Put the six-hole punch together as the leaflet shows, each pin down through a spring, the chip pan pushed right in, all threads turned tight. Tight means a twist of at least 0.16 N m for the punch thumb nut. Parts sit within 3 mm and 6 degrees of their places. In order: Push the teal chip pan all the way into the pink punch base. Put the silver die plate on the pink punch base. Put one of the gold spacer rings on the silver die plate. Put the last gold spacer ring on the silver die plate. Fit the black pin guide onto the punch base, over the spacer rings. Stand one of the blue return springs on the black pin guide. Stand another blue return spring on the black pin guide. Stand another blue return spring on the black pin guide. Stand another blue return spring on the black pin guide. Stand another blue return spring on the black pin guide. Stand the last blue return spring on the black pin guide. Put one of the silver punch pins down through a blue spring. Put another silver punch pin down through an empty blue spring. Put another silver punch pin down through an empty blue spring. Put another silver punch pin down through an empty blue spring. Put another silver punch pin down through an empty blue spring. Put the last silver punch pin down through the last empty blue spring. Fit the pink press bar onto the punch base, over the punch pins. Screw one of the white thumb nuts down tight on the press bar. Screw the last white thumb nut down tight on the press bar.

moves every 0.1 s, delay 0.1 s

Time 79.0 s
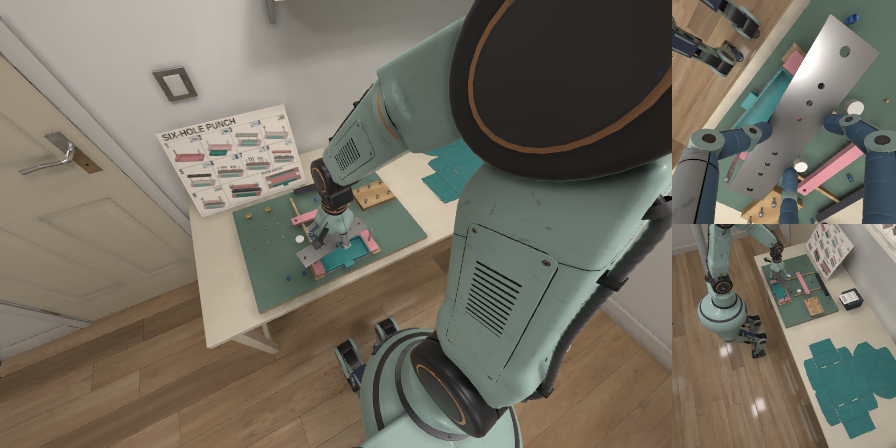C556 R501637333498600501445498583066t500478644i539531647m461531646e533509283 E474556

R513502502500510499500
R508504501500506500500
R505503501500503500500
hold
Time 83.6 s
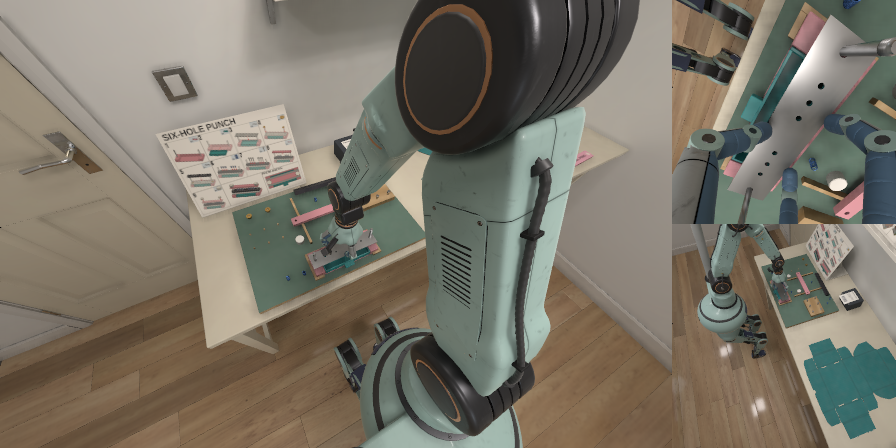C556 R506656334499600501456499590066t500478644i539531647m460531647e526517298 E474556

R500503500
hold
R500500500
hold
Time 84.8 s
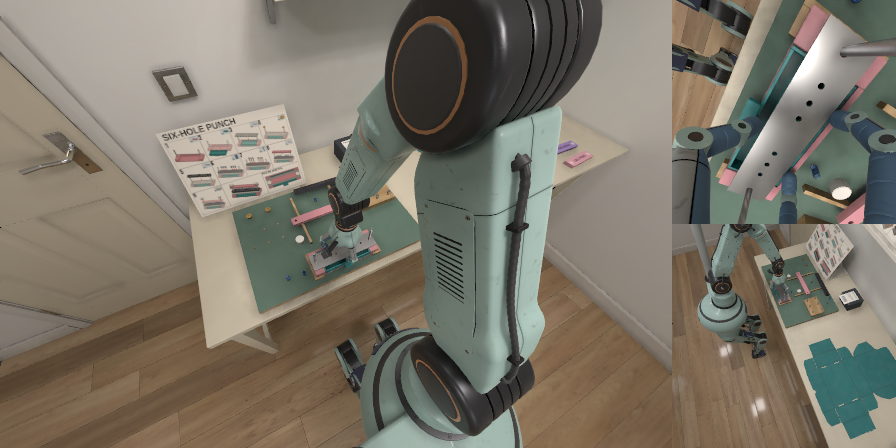C556 R506658334499600501456499590096t500455646i550534647m449534647e526517299 E474556

R500499500i498495500m502495500
Rt500498500i496495500m504495500
R500498500m504496500
R500496500m503497500
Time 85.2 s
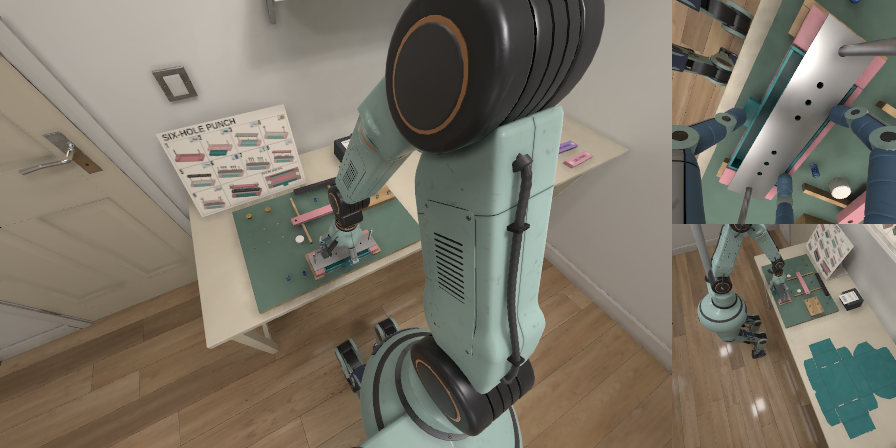C556 R506657334499600501456499590095t500449646i549530647m450530647e526517298 E474556

R500494499i499497499m502497500
R500490499i498497499m502498500
R500489500i497498500m503498500
R500493500m504498500
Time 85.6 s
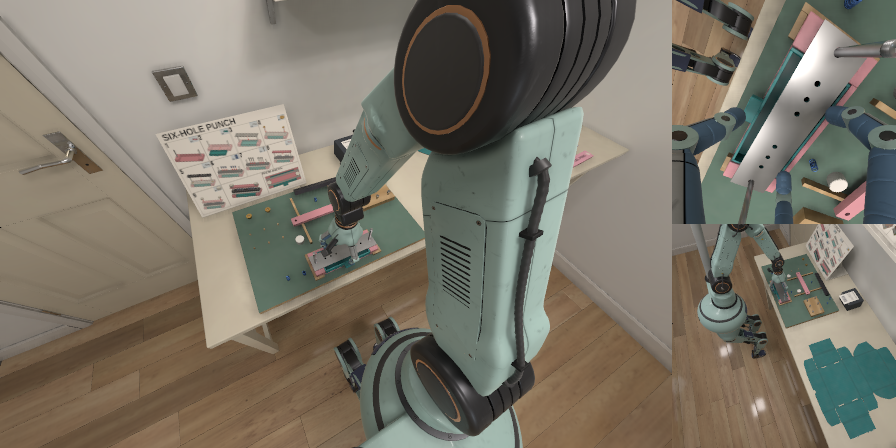C556 R506653334499600501456499590090t500449646i546526646m453527647e527515295 E474556

hold
R500500500
hold
R499499501t500506500i495497500m505497500
R491495506t500512500i490494500m510494500
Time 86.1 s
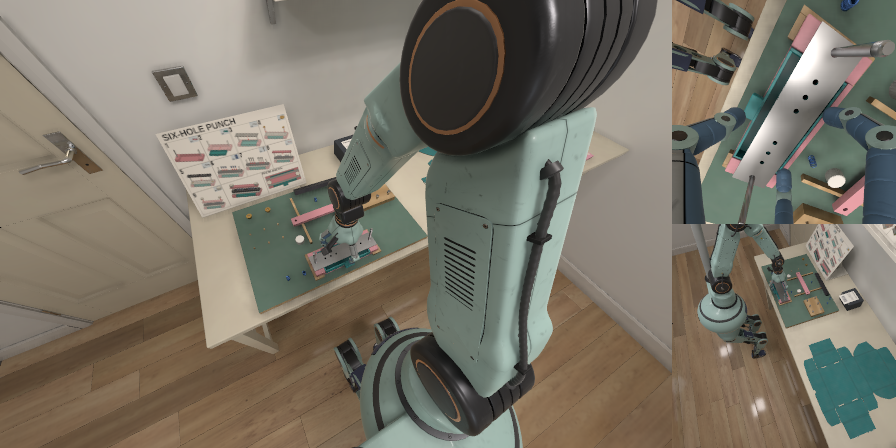C556 R506653334499600501456499590084t500450646i544525647m457525647e528515295 E474556

R480493513t500512500i490494500m510494500
R468496521t500512500i490494500m510494500
R459501527t500512500i489494500m511494500
R455503529t500512500i489494500m511494500
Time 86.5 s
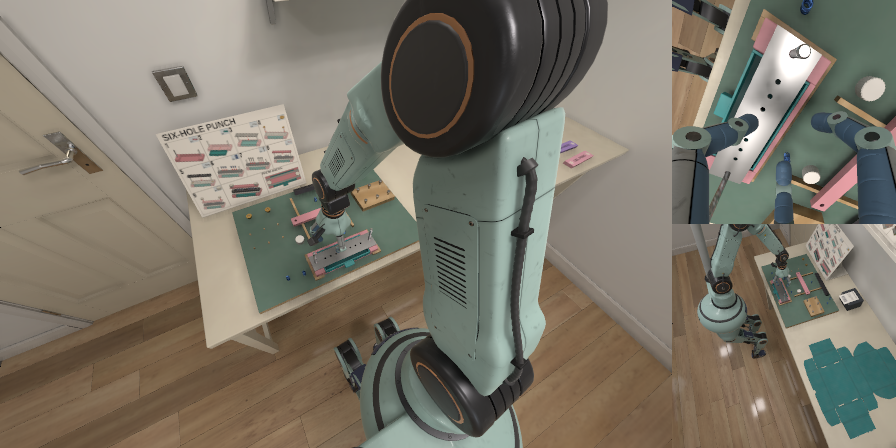C556 R493651342499600501456499590054t500467647i531518647m469518647e522518299 E474556

R454503529t500504500
R454503529t500508497i489494496m511494496
R454503530500500501500t500504500i496498500m504498500
R454503530t500509497i489494495m511494495
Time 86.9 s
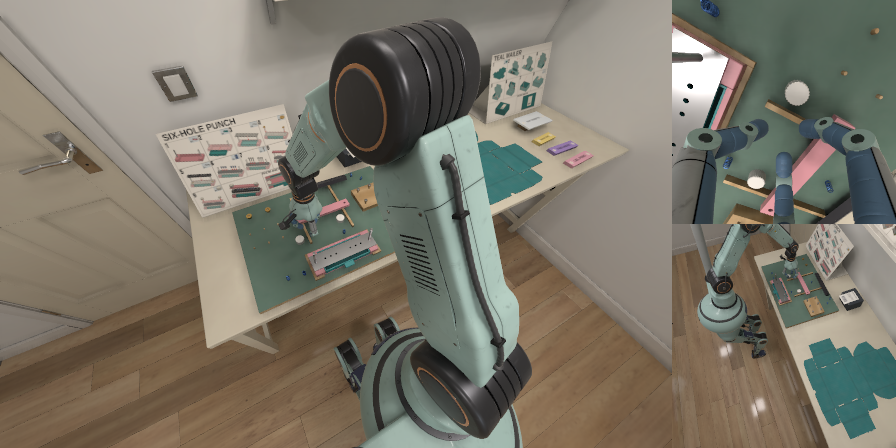C556 R473652355500600500456500590030t500476645i520512645m480511645e512528307 E474556

R454503529500500500500t500500502i501500502m499501502
R455503529t500505498i492495497m507495497
R455503529t500497502i505502503m495502503
R455503529t500497501m496502502
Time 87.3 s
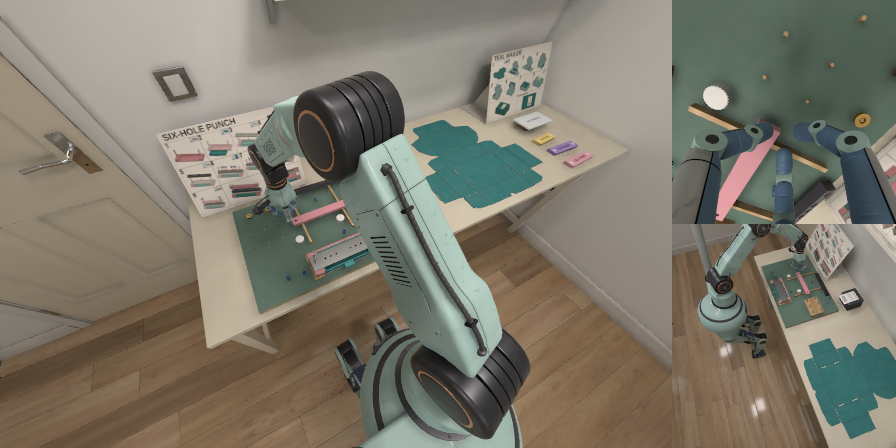C556 R453654368500600500457501590021t500480645i515509645m485509644e501543315 E474556

R456503528
R464507523
R474510517i501501500
R486507509
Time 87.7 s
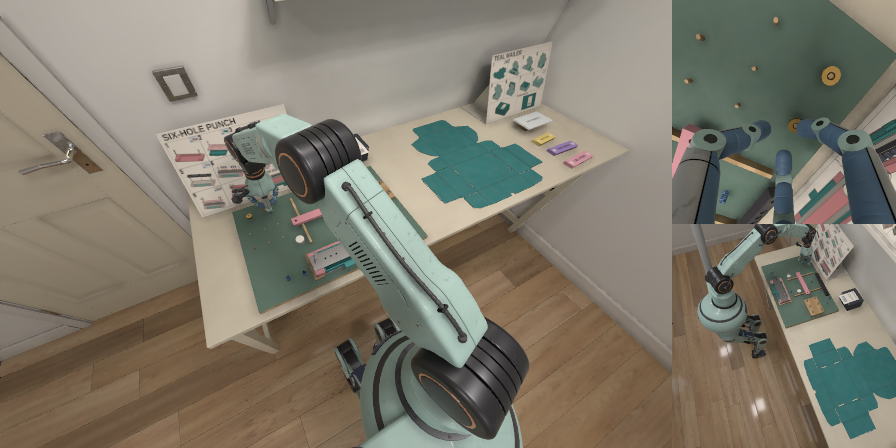C556 R437657378500600500457501590032t500476646i521512647m480511647e492560320 E474556

hold
R500500501
hold
hold
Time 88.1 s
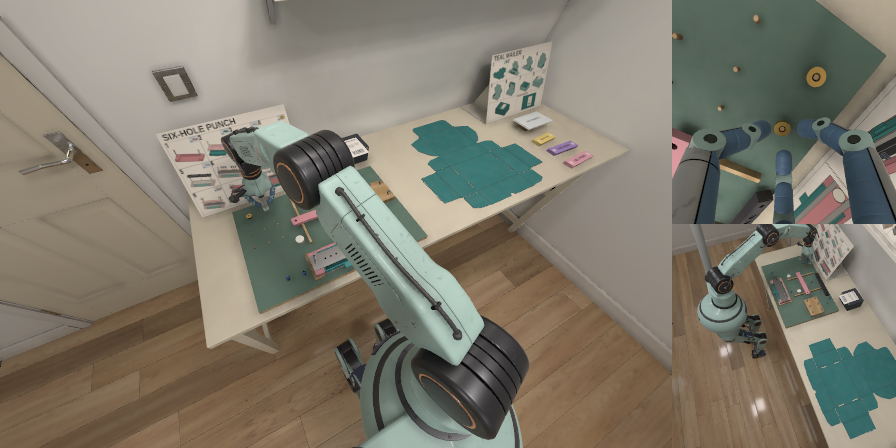C556 R436657379500600500457500590032t500476646i521512647m480511647e491562320 E474556

hold
R501507500
R502514500499500500500
R501515499
R500511500
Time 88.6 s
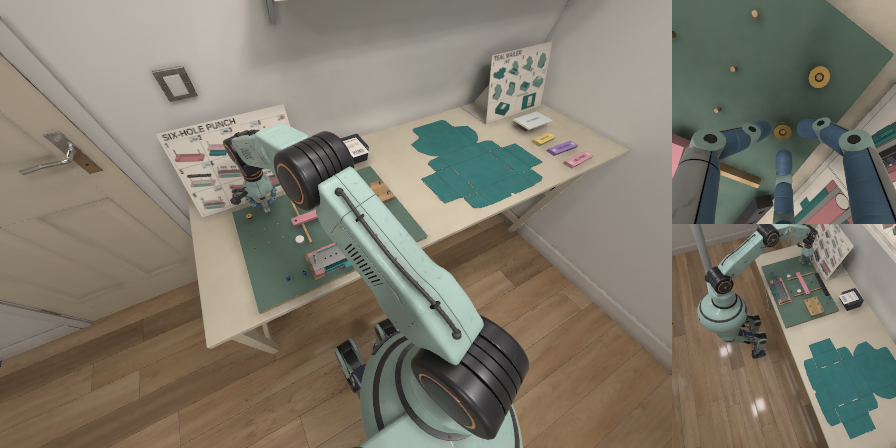C556 R436661379500600499457501590032t500476646i521512647m480511647e491564321 E474556

R500506500
hold
hold
Rt500505500i495497500m505498500
hold
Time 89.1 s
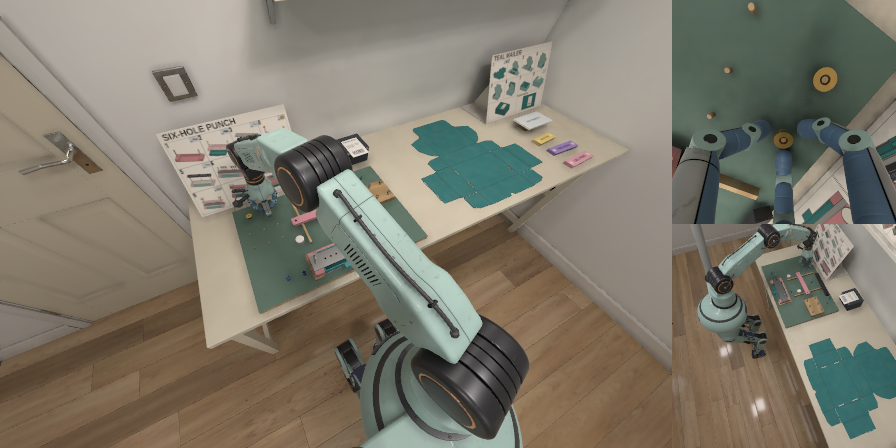C556 R436663379500600499457500590032t500476646i521512647m480511647e491565321 E474556

Rt500505500i495497500m505497500
Rt500505500i495497500m505497500
Rt500504500i495497500m505497500
Rt500505500i495497499m505497499
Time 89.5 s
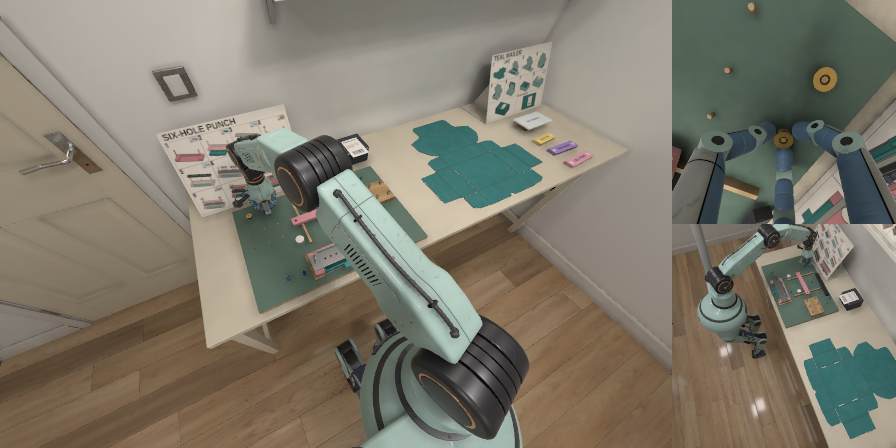C556 R436663379500600499457500590018t500483647i515508647m486508647e491565321 E474556

Rt500502499i496498498m503498498
Rt500505497i493496495m507496495
R501499499i492496496m508495496
R505492494
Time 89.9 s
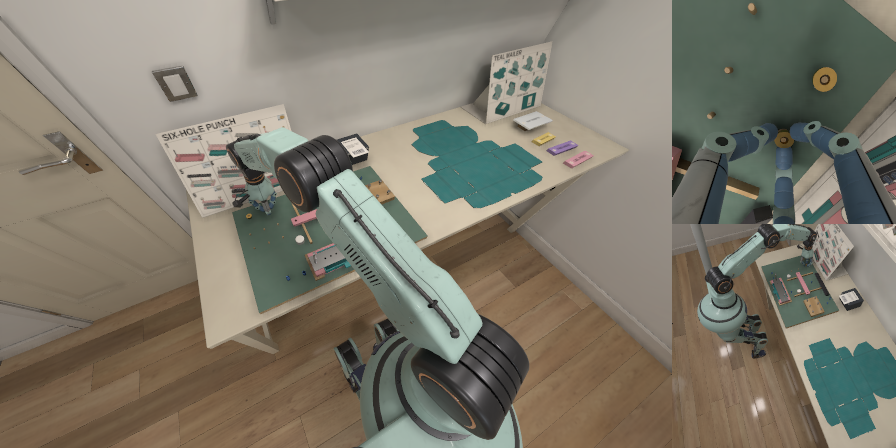C556 R436663379500600499457500590015t500484646i514507646m487508646e491565321 E474556

R511483488m507496497
R520479477
R528480467
R531481464
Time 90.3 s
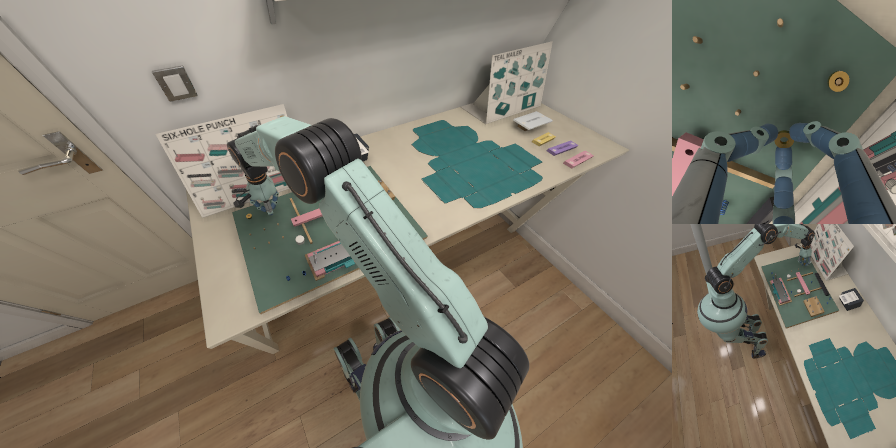C556 R443657371499600500457500590015t500484646i513507647m487507647e497548316 E474556

R532482463
R532482463
R533482463
R533482462
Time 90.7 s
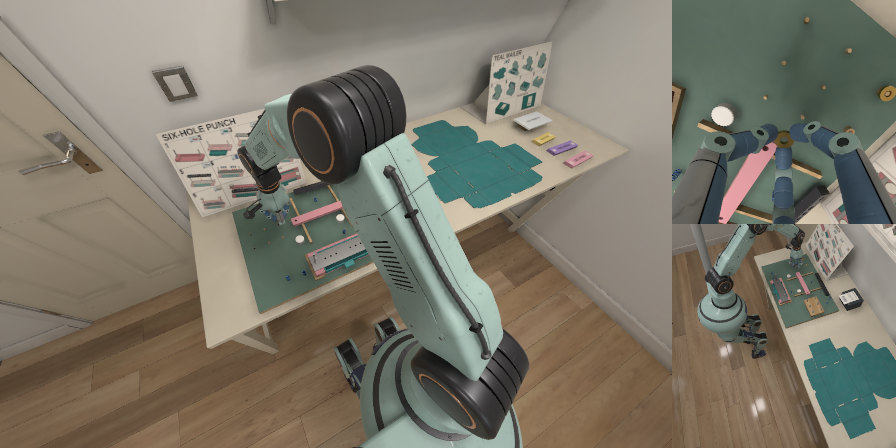C556 R457648355499600500456500590015t500484646i513507647m487507647e507530305 E474556

R532482462
R532482462
R532483464
R533484463
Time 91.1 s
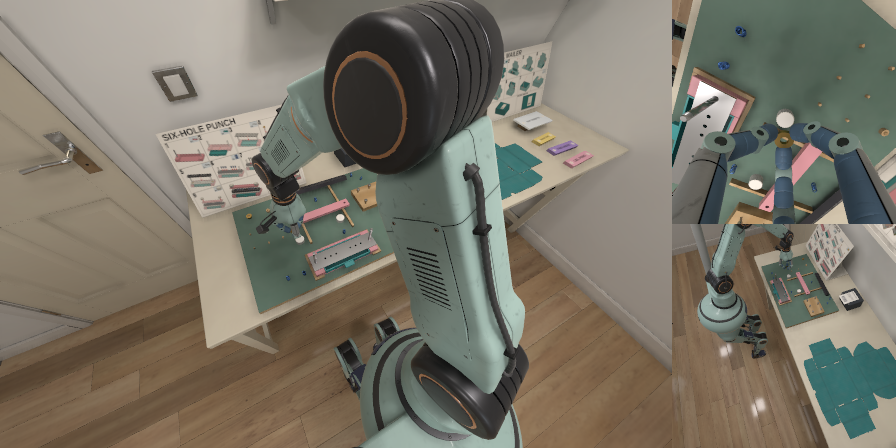C556 R471641339499600500456499590015t500484646i513507647m487507647e518517293 E474556

R532488464
R524502472
R515515483
R506513493
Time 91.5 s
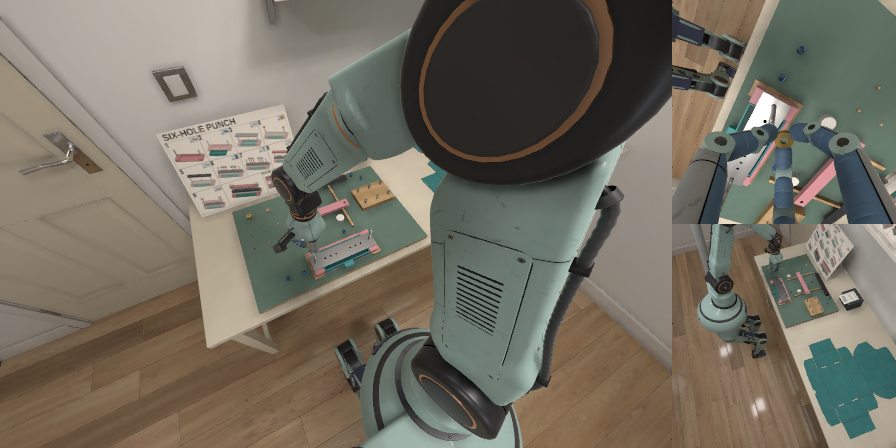C556 R483639325499600500456500590015t500484646i513507647m487507647e525511286 E474556

R502505498
hold
R500500500
hold
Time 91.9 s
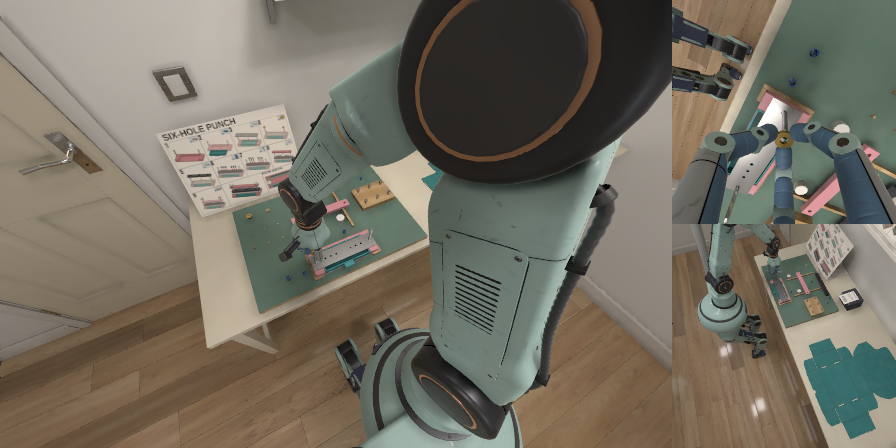C556 R484641324500600499456500590015t500484646i513507647m487507647e525512286 E474556

hold
R500502501
R500504501501500500500
R500505501
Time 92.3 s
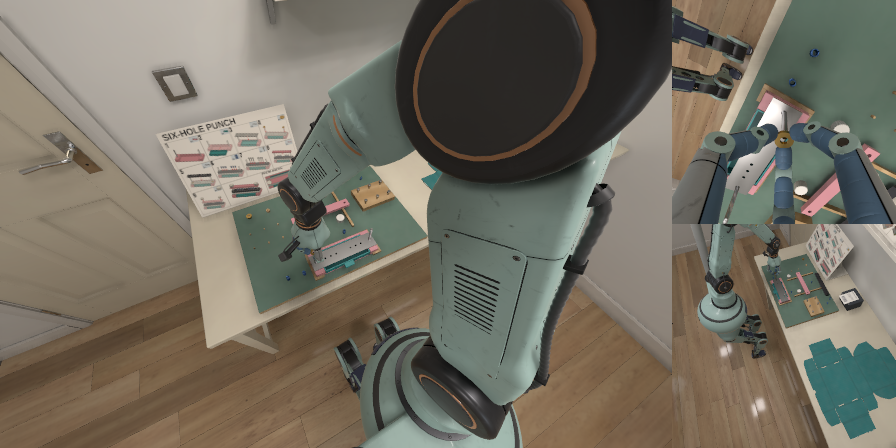C556 R484642324500600499456500590015t500484646i513507647m487507647e525512286 E474556

R500504500
R500503500
R500501500i493496497m508497496
hold
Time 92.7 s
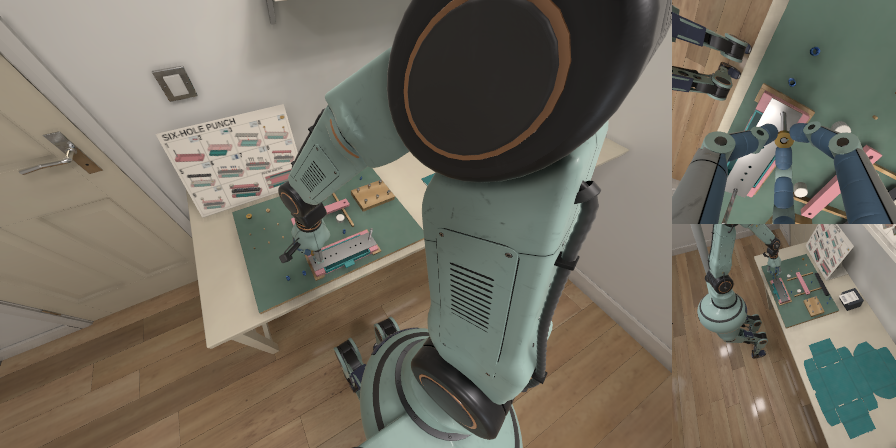C556 R484643324500600500456500590015t500484646i513507647m487507647e524512287 E474556

hold
R500503500
R500508500
R500513500
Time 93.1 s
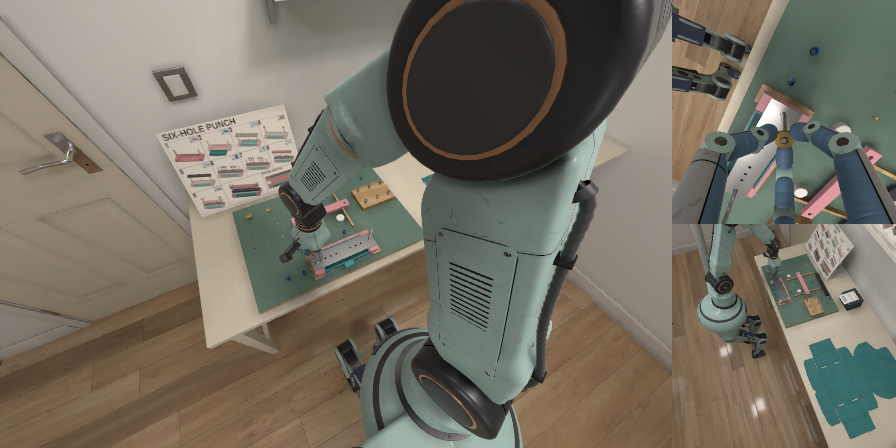C556 R484644324500600500456500590015t500484646i514507647m487508647e523513288 E474556

R500518500
R500521500
R500521500
R500517500i492497496m506495496
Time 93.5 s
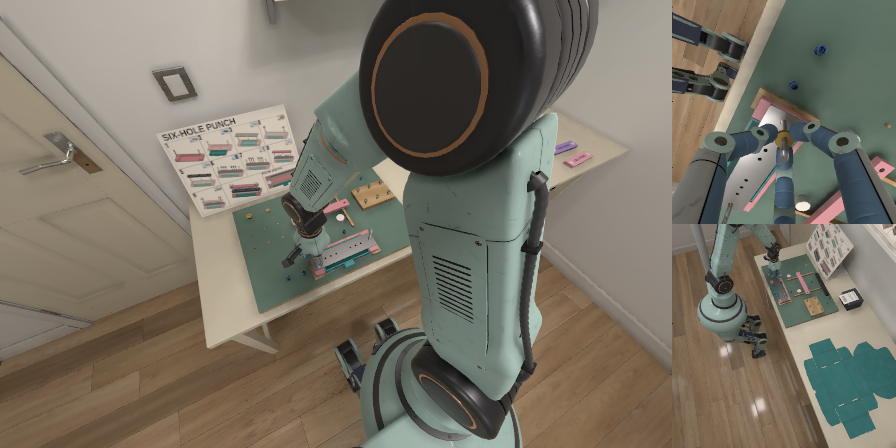C556 R484652324500600500456500590015t500484646i514507647m487508647e518517293 E474556

R500512500
R500506500
hold
hold
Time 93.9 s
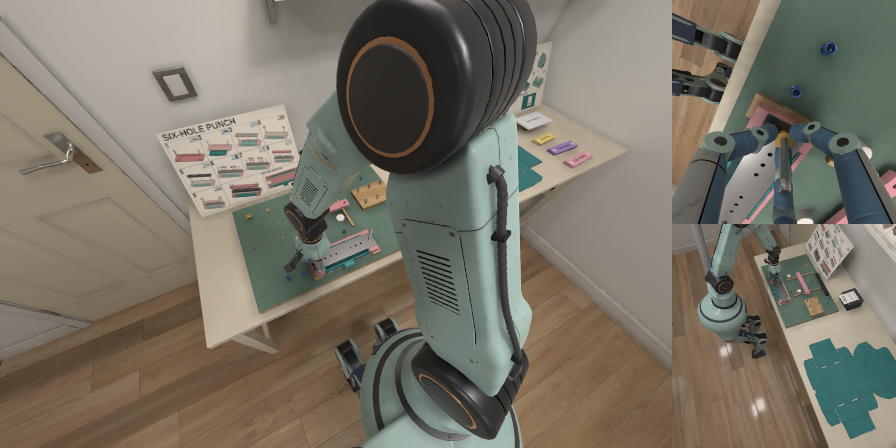C556 R484657324500600500456500590015t500484646i513507647m486507646e517518295 E474556

Rt500504499i495497498m506498498
Rt500501499i498499499m502499499
Rt500499500i501501500m499500500
Rt500497500i503502500m497501500
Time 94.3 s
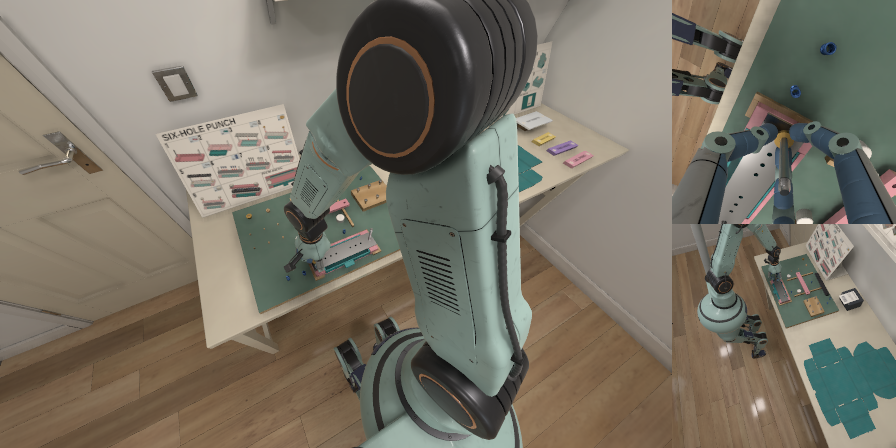C556 R484657324500600500456500590017t500483646i514508647m486507647e517518295 E474556

Rt500495500i504502500m496502500
Rt500493500i506504500m494504500
Rt500495500i505503500
Rt500498500
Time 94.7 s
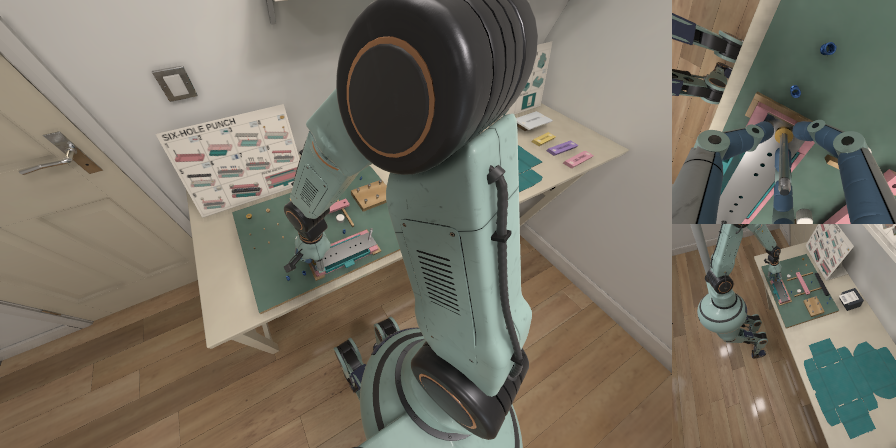C556 R484657324500600500456500590028t500477646i519511647m481510647e517518295 E474556

R500498500m499501500
R500488500
R500475500
R497463502
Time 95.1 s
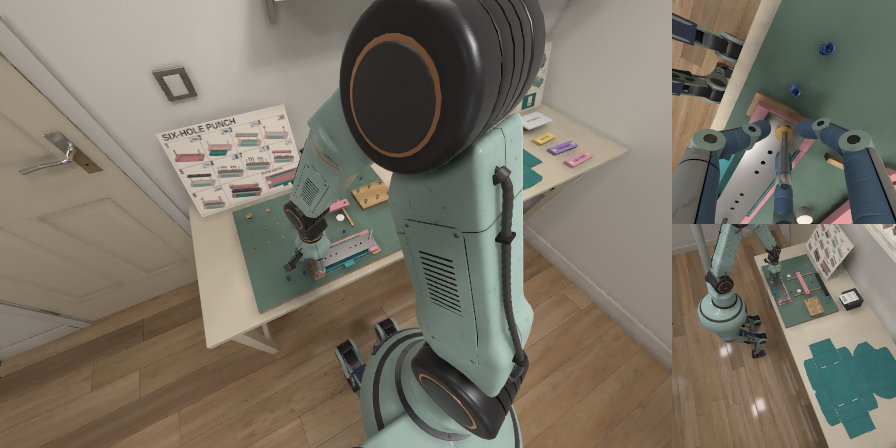C556 R484653324500600500456500590032t500476646i521512647m479512647e520515291 E474556

R492458506500499499500
R482461514500498499500
R471471521499498500500
R464486526499497500500
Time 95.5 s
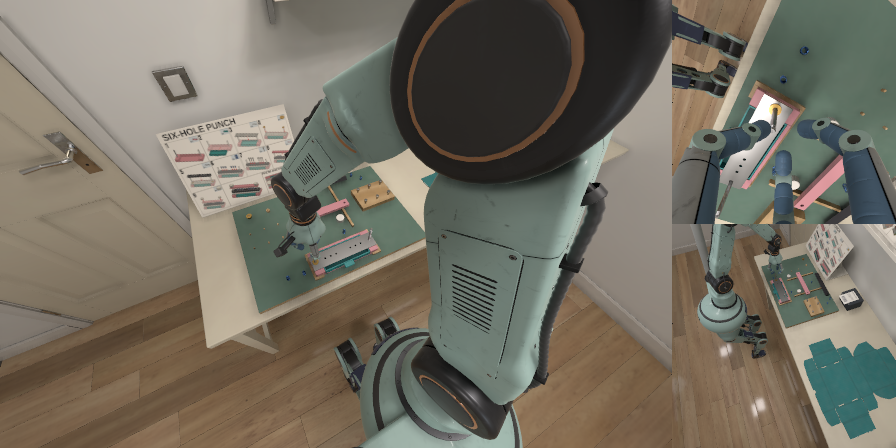C556 R478636329500600501455499589032t500476646i521512647m479512647e523512287 E474556

R461498529500497500500
R460507530500497500500
R460512529500497500500
R461516528501497501500
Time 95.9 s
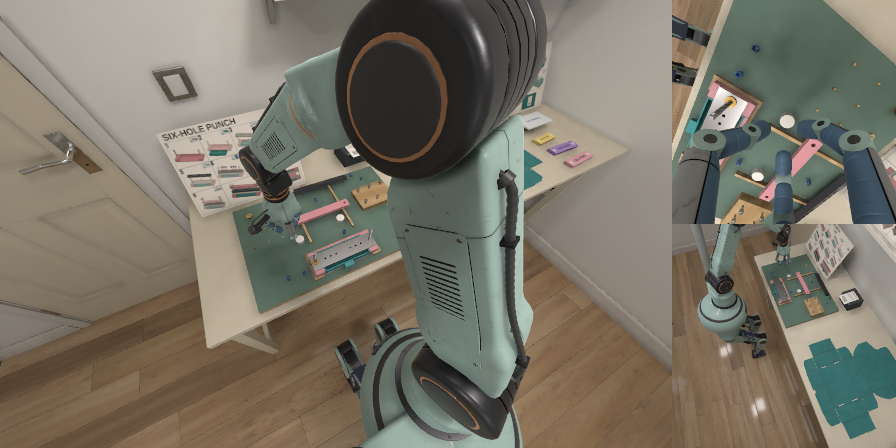C556 R461636341501600499451501587032t500476646i521512647m479512647e511522297 E474556

R462517528501497501500
R463518529501497501500
R462519529501497501500
R463519528501497501500
